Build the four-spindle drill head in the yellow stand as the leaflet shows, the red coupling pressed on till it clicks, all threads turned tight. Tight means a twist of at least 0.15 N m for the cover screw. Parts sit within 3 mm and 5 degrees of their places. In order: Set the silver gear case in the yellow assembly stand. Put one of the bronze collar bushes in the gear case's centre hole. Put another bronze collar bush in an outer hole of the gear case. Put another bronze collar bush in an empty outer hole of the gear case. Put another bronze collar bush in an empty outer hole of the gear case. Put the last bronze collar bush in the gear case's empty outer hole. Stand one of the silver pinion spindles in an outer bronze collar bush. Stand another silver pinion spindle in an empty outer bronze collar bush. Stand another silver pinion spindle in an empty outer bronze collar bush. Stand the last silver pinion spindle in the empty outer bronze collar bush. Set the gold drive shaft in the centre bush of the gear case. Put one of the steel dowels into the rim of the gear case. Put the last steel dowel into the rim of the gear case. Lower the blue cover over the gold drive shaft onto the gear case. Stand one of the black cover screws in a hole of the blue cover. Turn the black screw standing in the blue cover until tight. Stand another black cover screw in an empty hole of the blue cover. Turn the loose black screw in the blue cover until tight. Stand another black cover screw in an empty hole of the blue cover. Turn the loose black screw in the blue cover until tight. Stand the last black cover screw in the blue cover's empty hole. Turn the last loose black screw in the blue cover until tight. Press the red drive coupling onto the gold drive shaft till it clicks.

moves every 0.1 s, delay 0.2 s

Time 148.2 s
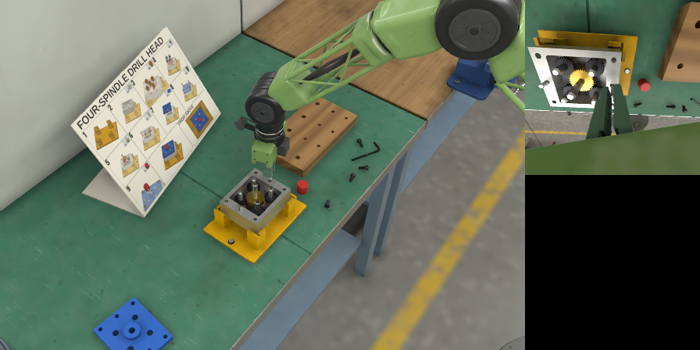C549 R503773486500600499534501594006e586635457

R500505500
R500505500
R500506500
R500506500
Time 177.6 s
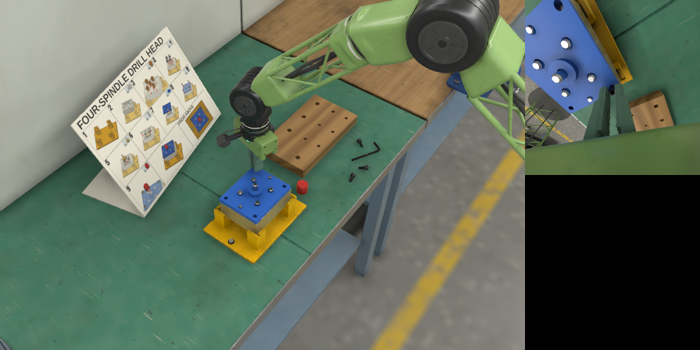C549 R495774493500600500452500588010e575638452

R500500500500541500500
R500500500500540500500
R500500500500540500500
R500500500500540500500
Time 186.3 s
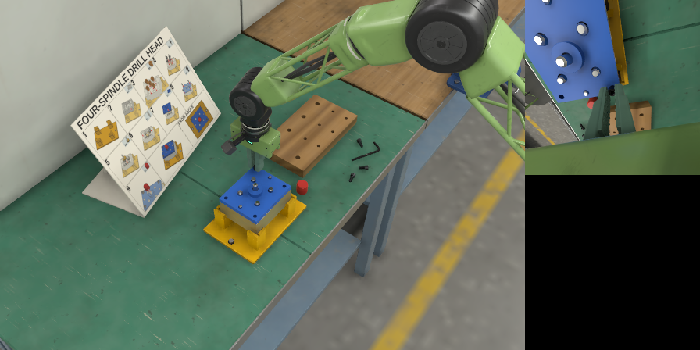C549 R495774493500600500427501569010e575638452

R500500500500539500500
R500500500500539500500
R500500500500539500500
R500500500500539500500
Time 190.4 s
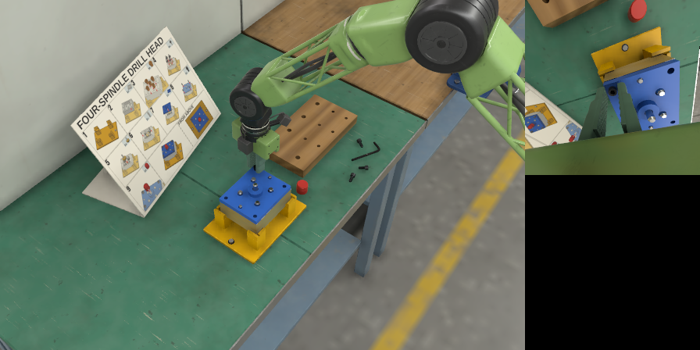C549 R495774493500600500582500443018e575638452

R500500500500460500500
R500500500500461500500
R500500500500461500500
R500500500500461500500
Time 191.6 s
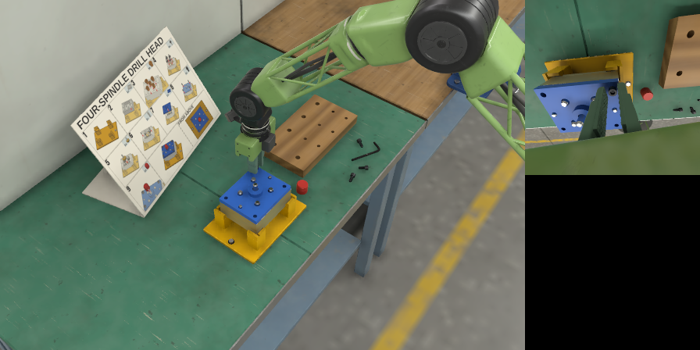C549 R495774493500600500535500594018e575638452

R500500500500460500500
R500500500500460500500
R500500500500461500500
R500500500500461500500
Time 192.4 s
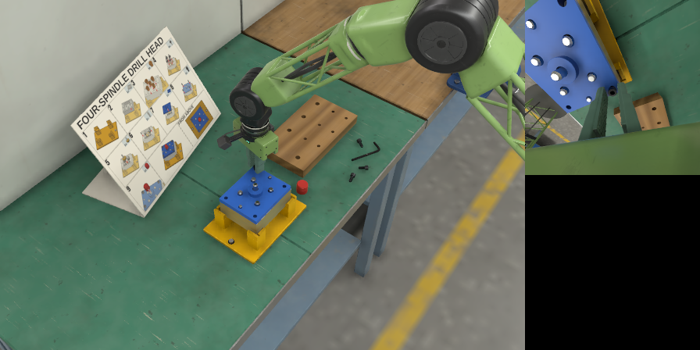C549 R495774493500600500430500571018e575638452

R500500500500461500500
R500500500500461500500
R500500500500461500500
R500500500500462500482
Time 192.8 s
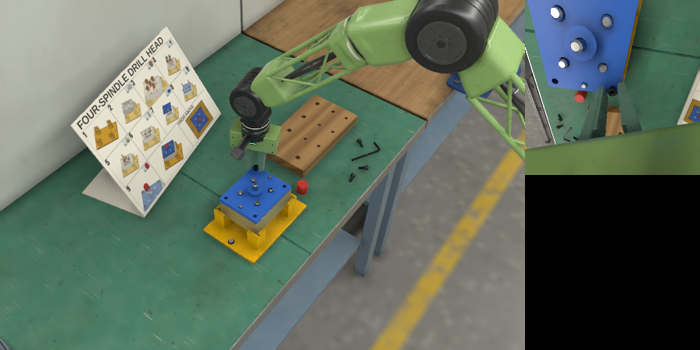C549 R495774493500600500401500511018e575638452

R500500500500476500500
R500500500500492500500
hold
R500499500500500500500
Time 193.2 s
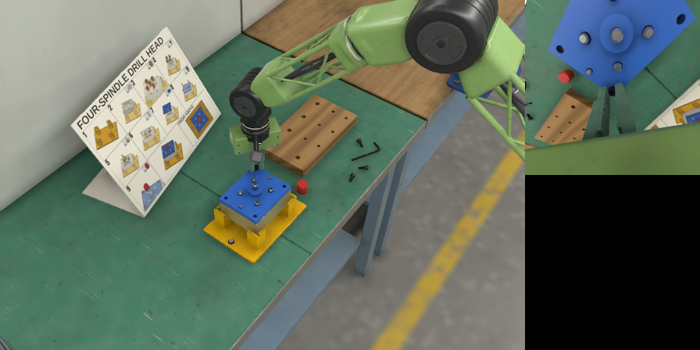C549 R495774493500600500405500469011e575638452

hold
hold
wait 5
R500498500500517500500
R500498500500534500500
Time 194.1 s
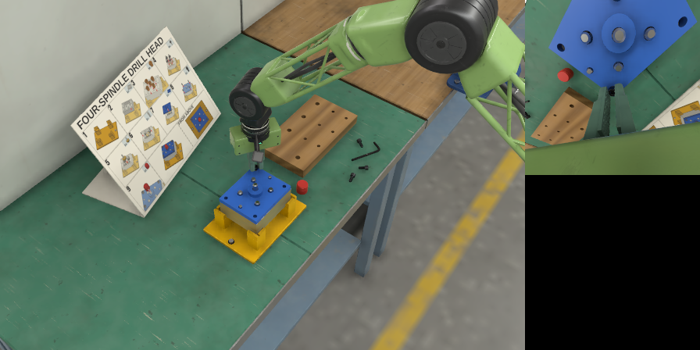C549 R495774493501600500405500468010e575638452

R500498500500539500500
R500498500500539500500
R500498500500539500500
R500498500500539500500
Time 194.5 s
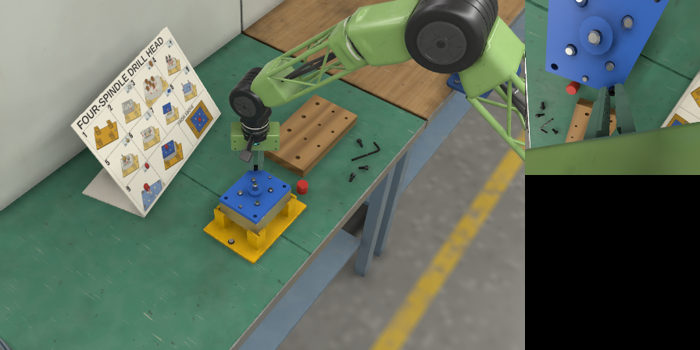C549 R495774493500600500401500515010e575638452

R500498500501539500500
R500498500501539500500
R500498500500539500500
R500498500500539500500
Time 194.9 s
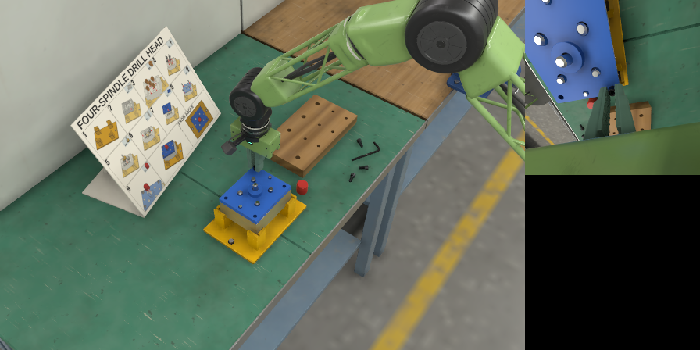C549 R495774493500600500427500568010e575638452

R500498500500539500500
R500498500500539500500
R500498500500540500500
R500498500500540500500
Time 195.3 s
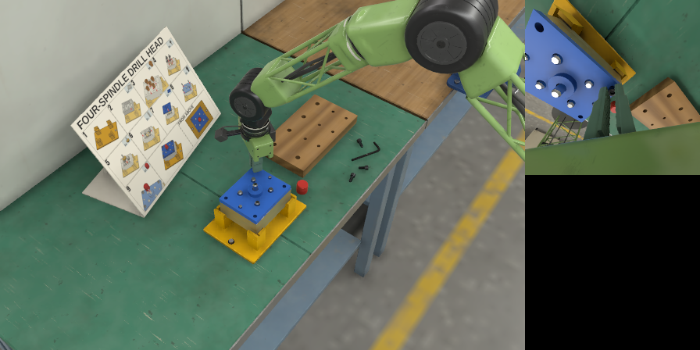C549 R495774493500600500479500598010e575638452

R500498500500539500500
R500499500500539500500
R500499500500539500500
R500499500500539500500
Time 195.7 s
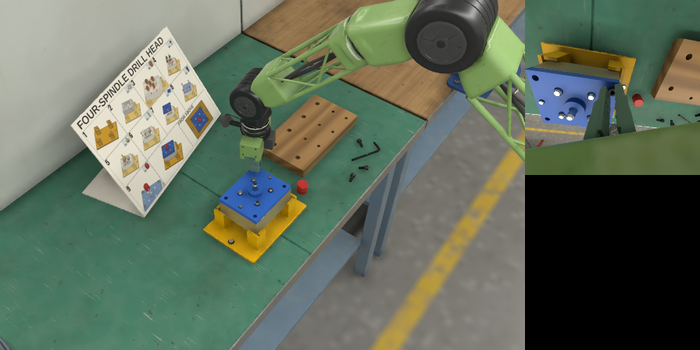C549 R495774493500600500538500592010e575638452

R500499500500539500500
R500499500500539500500
R500499500500539500500
R500499500500540500500
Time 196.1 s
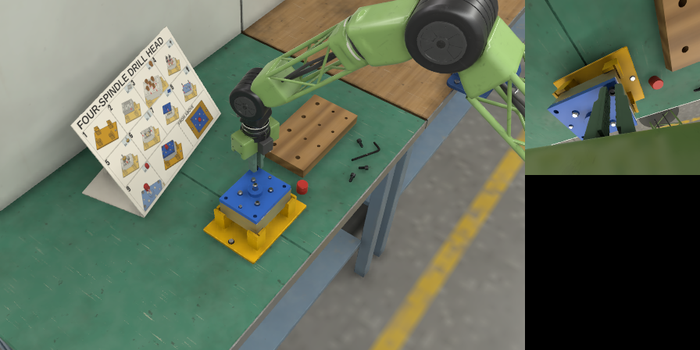C549 R495774493500600500584500555010e575638452

R500499500500540500500
R500499500500539500500
R500499500500539500500
R500499500500539500500
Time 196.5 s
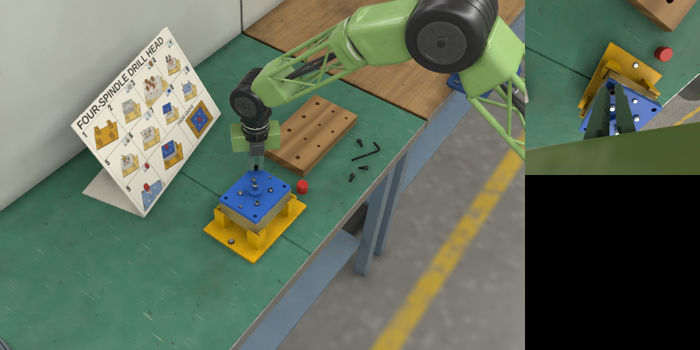C549 R495775493500600500600500497010e575638452

R500499500500539500500
R500499500500539500500
R500499500500539500500
R500499500500539500500
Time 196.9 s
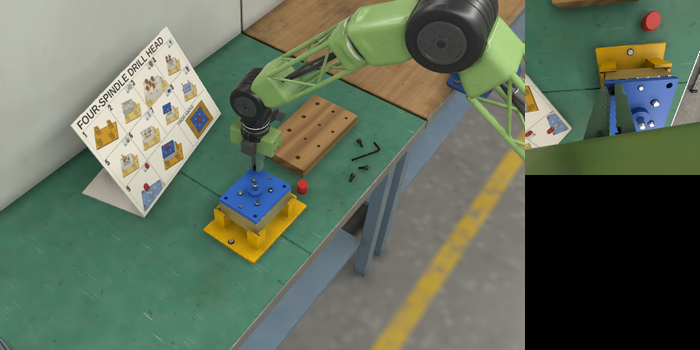C549 R495775493500600500581500441010e575638452

R500499500500540500500
R500499500500540500500
R500499500500539500500
R500499500500539500500
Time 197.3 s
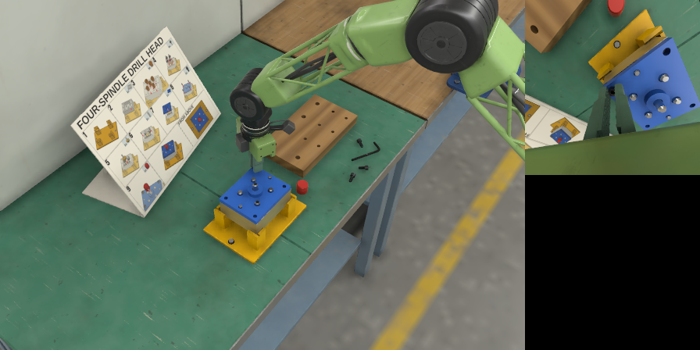C549 R495775493500600500532500405010e575638452

R500499500500537500510
R500499500500524500508
hold
hold
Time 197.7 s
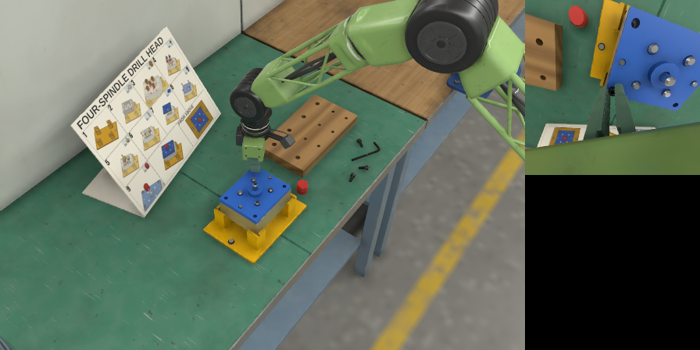C549 R495775493500600500481500402011e575638452

R500500499500500499500
hold
R500500500500500500500
hold
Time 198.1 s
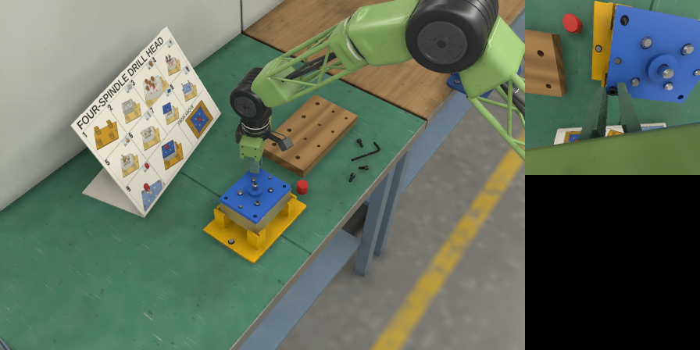C549 R495774492501600500474500403018e575638452

hold
hold
hold
hold
R500501500
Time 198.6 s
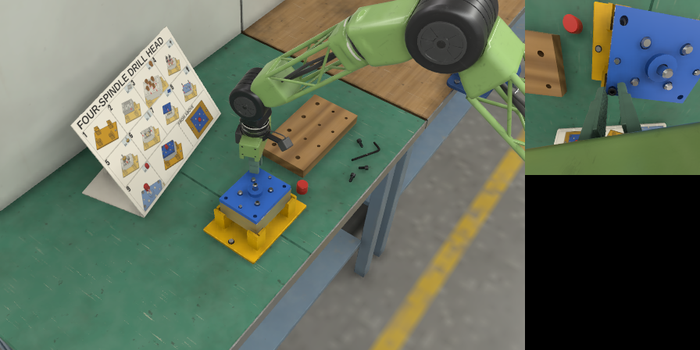C549 R495774492500600500474500403018e575638452

hold
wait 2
R500500500500483500500
R499500500500466500500
R499500500500461500500
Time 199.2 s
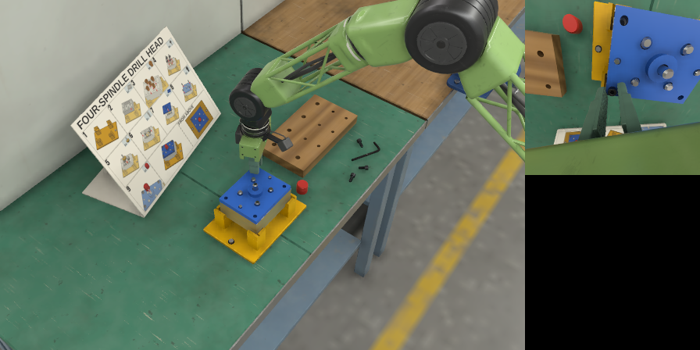C549 R495774492500600500477500403018e575638452

R500500500500461500500
R501500500500461500500
R500500500499461500500
R500500500499461500500
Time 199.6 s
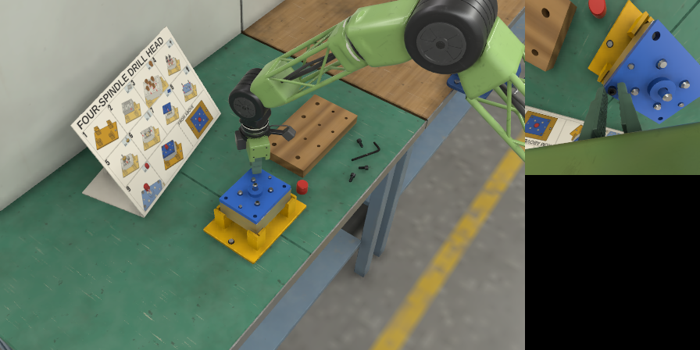C549 R495774492500600500536500407018e575638452

R500500500500461500500
R500499500500461500500
R500500500500461500500
R500501500500461500500
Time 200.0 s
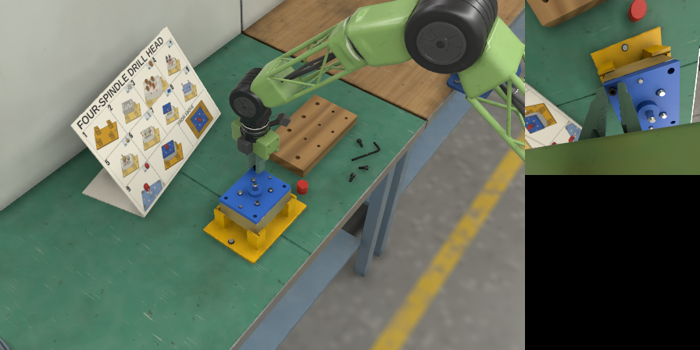C549 R495774492500600500578500437018e575638452

R500500500500461500500
R500500500500461500500
R500500500500460500500
R500500500500460500500
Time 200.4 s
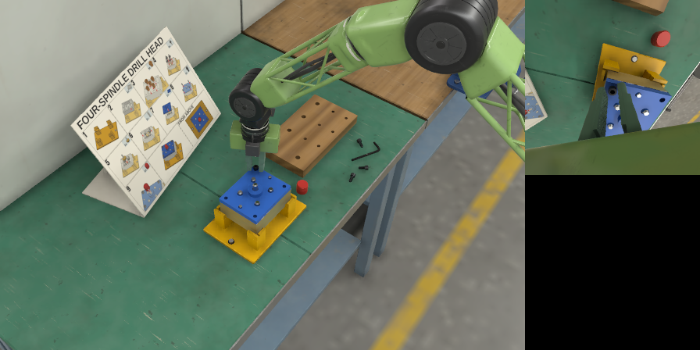C549 R495775492500600500600500500018e575638452

R500500500500461500500
R500500500500461500500
R500500500500461500500
R500500500499461500500
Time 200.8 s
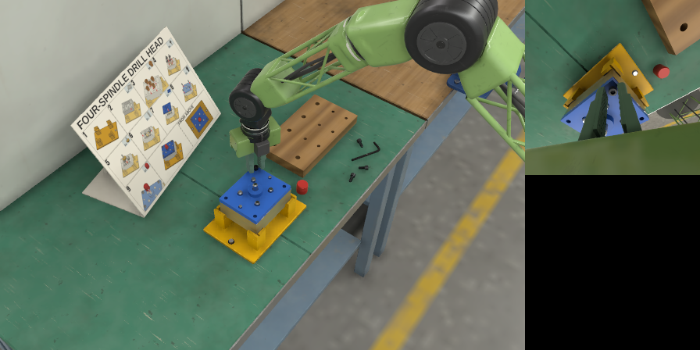C549 R495774492500600500582500557018e575638452

R500500500499461500500
R500500500500461500500
R500500500500461500500
R500500500500461500500
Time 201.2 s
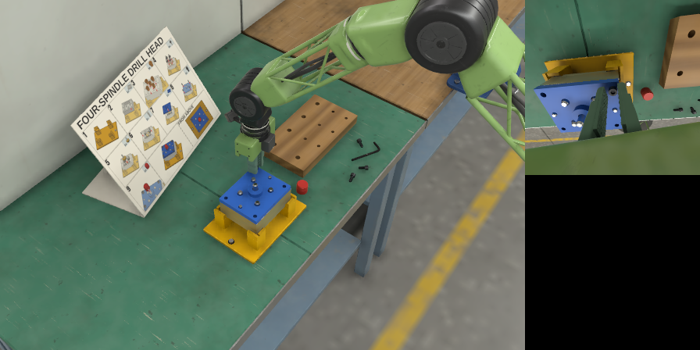C549 R495775492500600499542500591018e575638452

R500500501500461500500
R500500500500461500500
R500500500500460500500
R500500500500460500500
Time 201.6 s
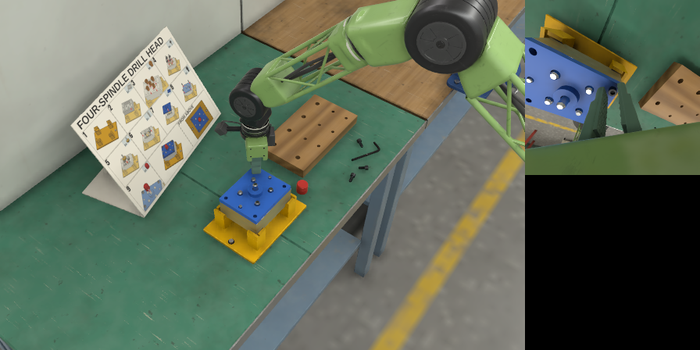C549 R495774493500600500476500597018e575638452

R500500500500461500500
R500500500500461500500
R500500500500461500500
R500500500500461500500
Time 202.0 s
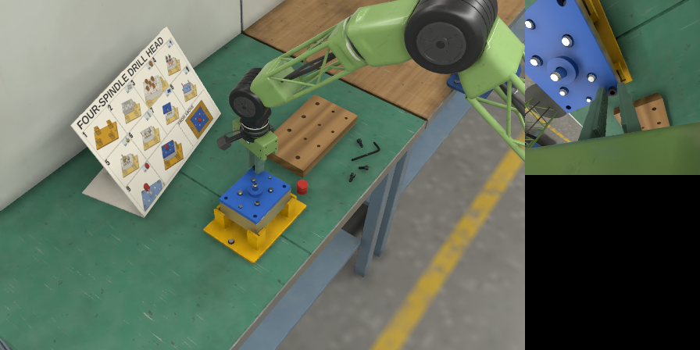C549 R495775493500600500430500571018e575638452

R500500500500461500500
R500500500500461500500
R500500500500461500500
R500500500500463500482
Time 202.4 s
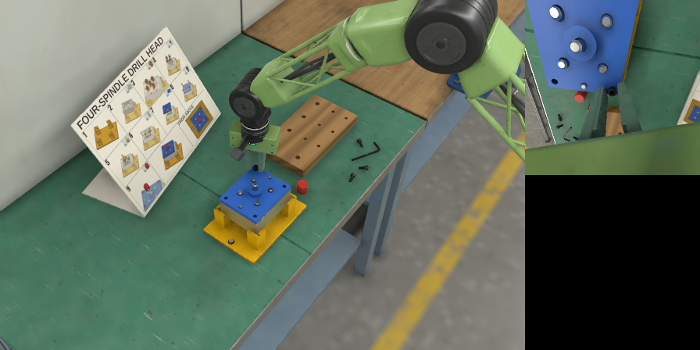C549 R495775493501600500401501511018e575638452

R500500500500476500500
R500500500500491500500
hold
hold
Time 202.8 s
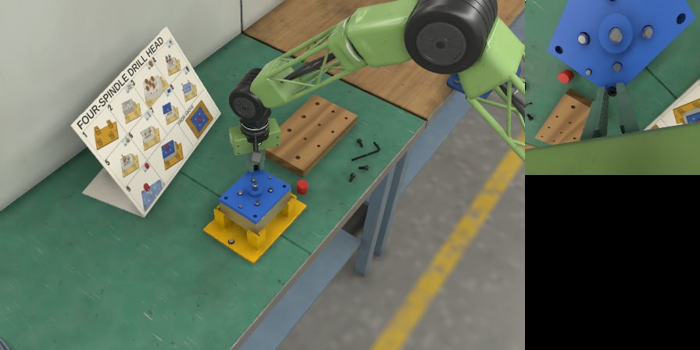C549 R495775493501600500405501468011e575638452

hold
hold
hold
R500499500500517500500
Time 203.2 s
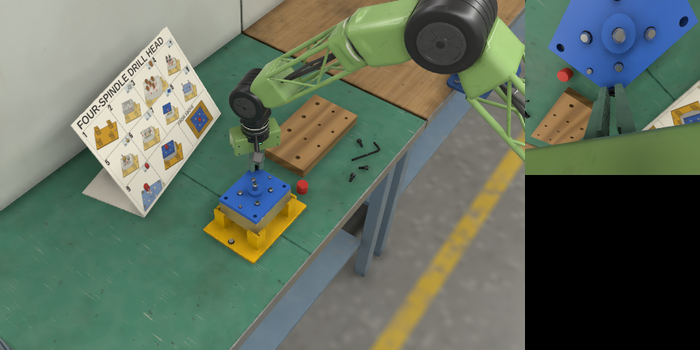C549 R495775493501600500405501467010e575638452

R500499500500534500500
R500499500500539500500
R500499500500539500500
R500499500500539500500
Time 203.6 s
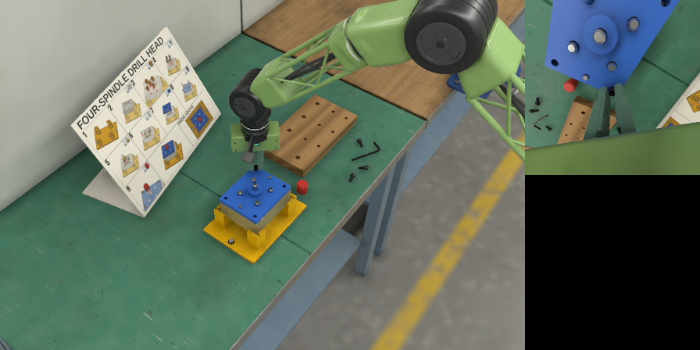C549 R495775493501600500400501508010e575638452

R500499500500539500500
R500499500500539500500
R500499500500539500500
R500499500500539500500
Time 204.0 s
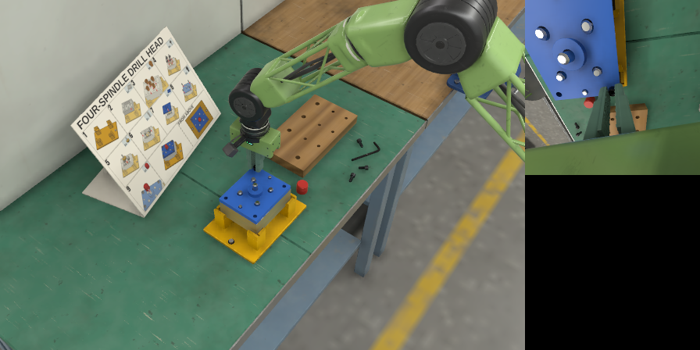C549 R495775493501600500422501563010e575638452

R500499500500539500500
R500499500500540500500
R500499500501540500500
R500499500501539500500
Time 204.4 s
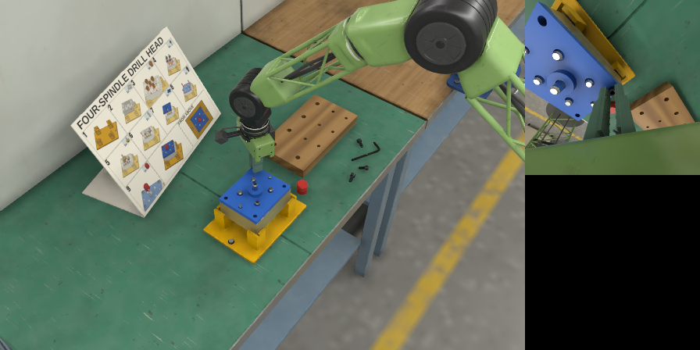C549 R495775493500600499472501596010e575638452

R500500500500539500500
R500500500500539500500
R500500500500539500500
R500500500500539500500
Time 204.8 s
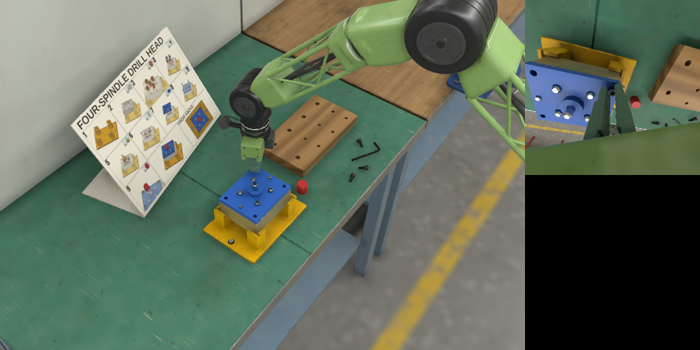C549 R495775493500600500531500595010e575638452

R500500500500539500500
R500500500500539500500
R500500500500539500500
R500500499500540500500
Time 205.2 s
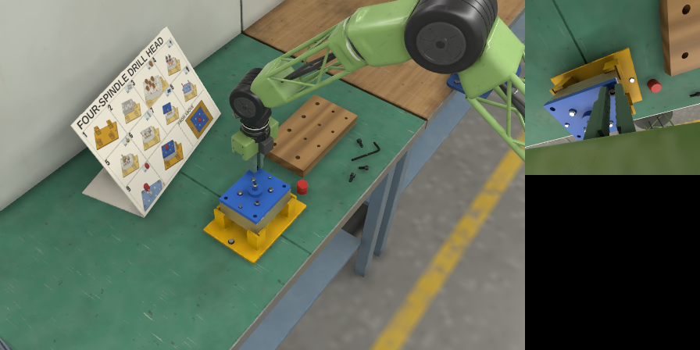C549 R495775493500600500579500561010e575638452

R500500500500540500500
R500500500500539500500
R500500500500539500500
R500500499500539500500
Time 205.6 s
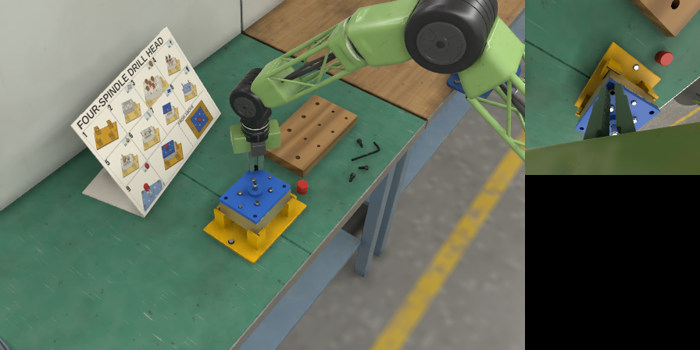C549 R495775493500600500600500504010e575638452

R500500499500539500500
R500500500500539500500
R500500500500539500500
R500500500500539500500
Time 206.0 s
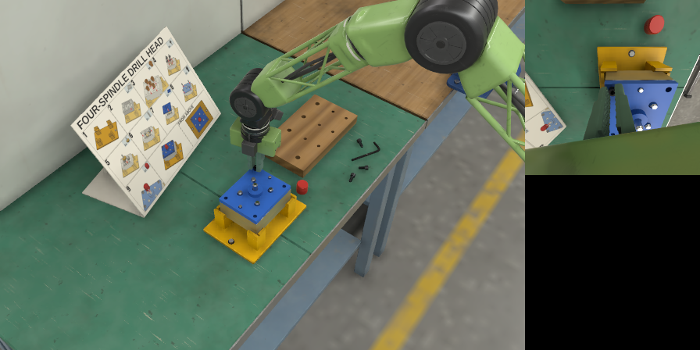C549 R495775493500600500585500447010e575638452

R500500499500540499500
R500500499500540500500
R500500500500539500500
R500500500500539500500
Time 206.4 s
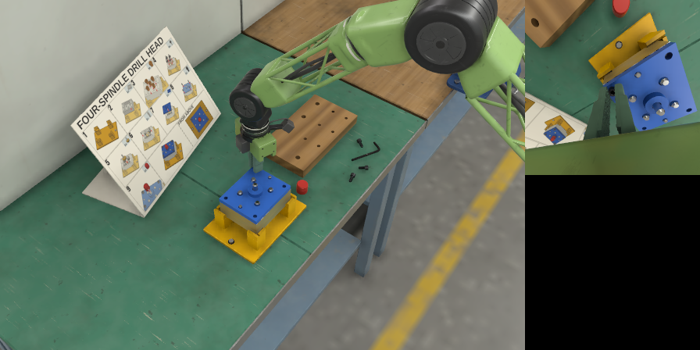C549 R495775493500600500539500408010e575638452

R500500500500539500500
R500500500500537500510
R500500500500524500508
R500500500500509500500
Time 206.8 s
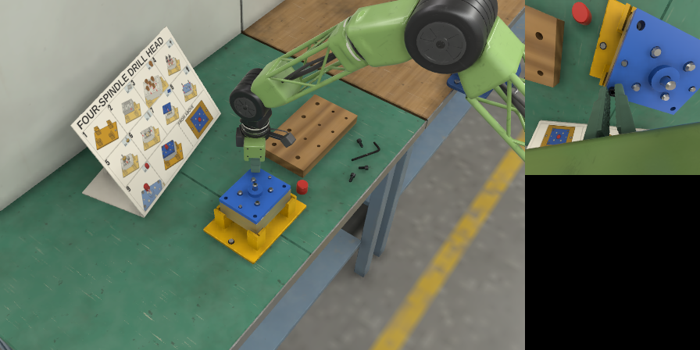C549 R495775493500600500488500401010e575638452

R500500500
hold
hold
R500500500500483500500
R500500500500466500500
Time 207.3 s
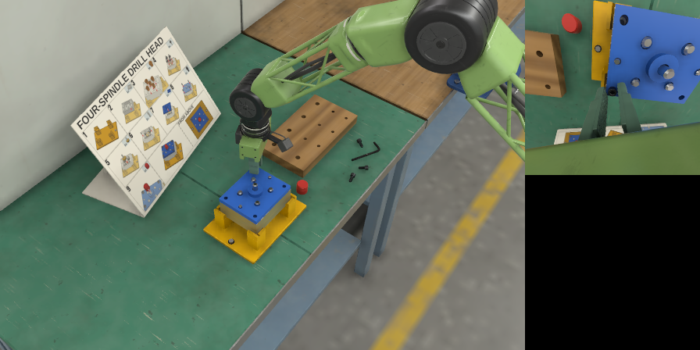C549 R495775492500600500474500404018e575638452

R500499500500461500500
R500499500500461500500
R500500500500461500500
R500501500500461500500
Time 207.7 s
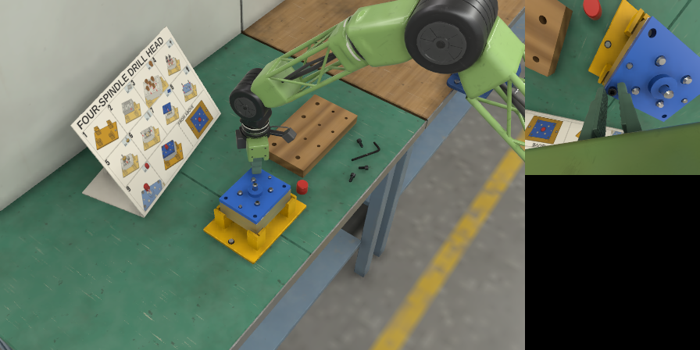C549 R495775492500600500529500404018e575638452

R500500500500461500500
R500500500500460500500
R500500500500460500500
R500500500500461500500
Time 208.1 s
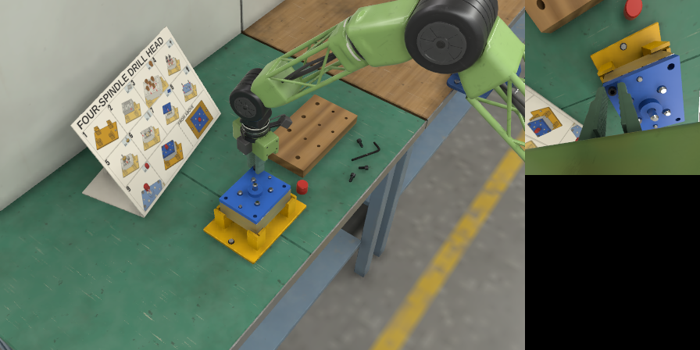C549 R495775492500600500578500438018e575638452

R500500500500461500500
R500500500500461500500
R500500500500461500500
R500500500500461500500
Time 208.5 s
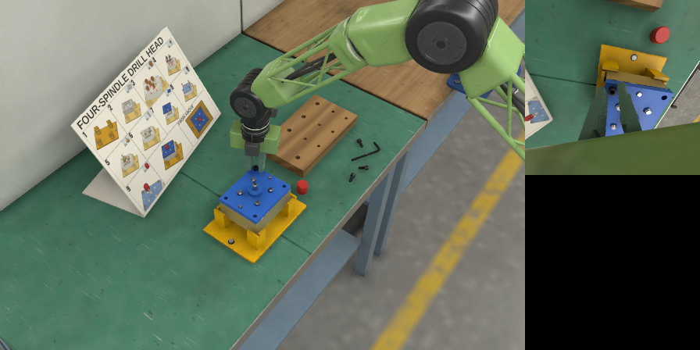C549 R495775492500600500600500493018e575638452

R500500500500461500500
R500500500500461499500
R500500500500461500500
R500500500500461500500
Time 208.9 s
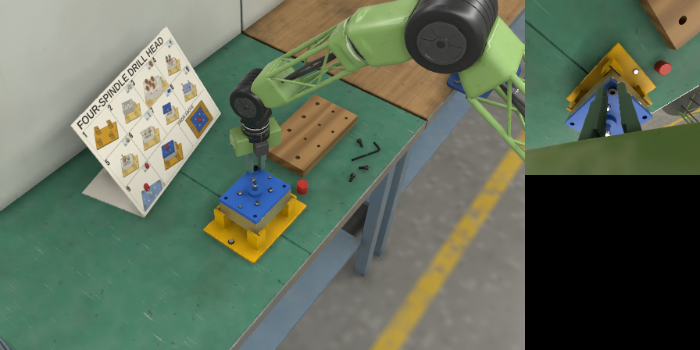C549 R495775492500600500586500551018e575638452

R500500500500461500500
R500500499500460500500
R500500500500460500500
R500500500500461500500
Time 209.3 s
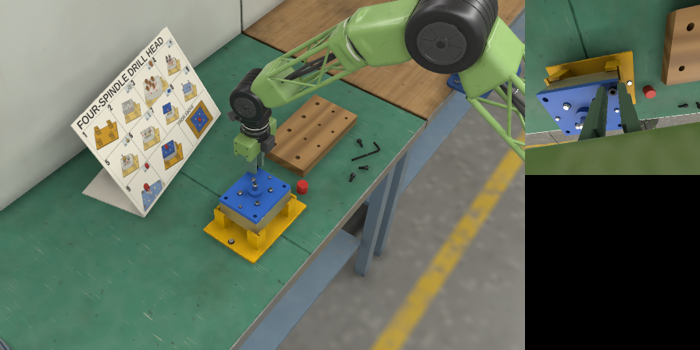C549 R495775492500600500542500591018e575638452

R500500500500461500500
R500500500500461500500
R500500500500461500500
R500500500500461500500
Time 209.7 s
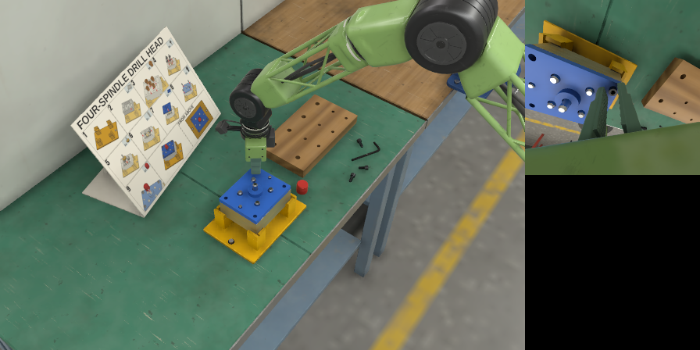C549 R495775492500600500483500598018e575638452

R500500500500461500500
R500500500500461500500
R500500500500461500500
R500500500500461500500
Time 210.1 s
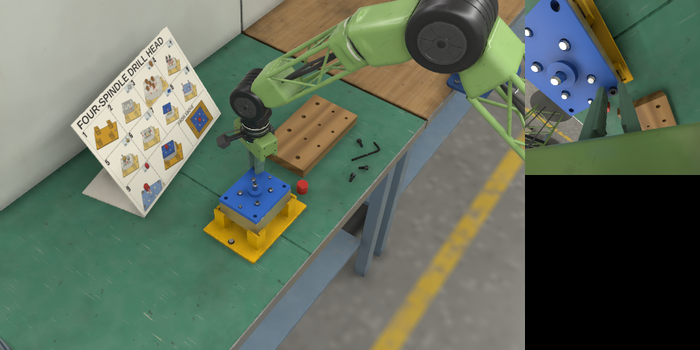C549 R495775492500600500430500571018e575638452

R500500500500461500500
R500500500500461500500
R500500500500460500500
R500500500500460500500
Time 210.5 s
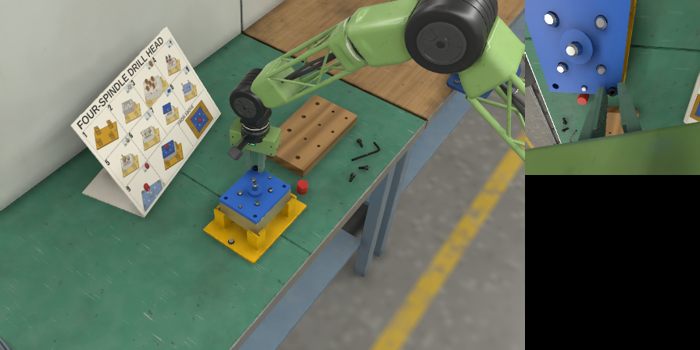C549 R495775492500600500404500526018e575638452

R500500500500463500482
R500500500500476500500
hold
hold
